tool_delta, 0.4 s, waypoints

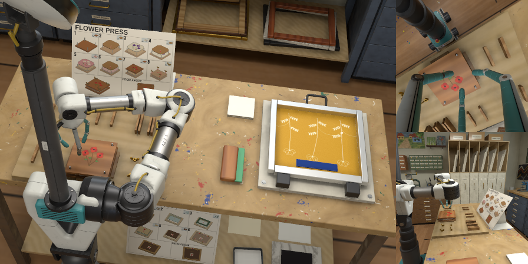R -355 1579 1168, 0 100 -1, -39 1 92, 53, tips 0 -31 200, 31 18 200, -28 16 200. Base. Camera 1695, 4 78 62, 100 -6 0

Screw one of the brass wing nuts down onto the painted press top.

R502497499500500500479t500509500i489493500m509495500 B431500499
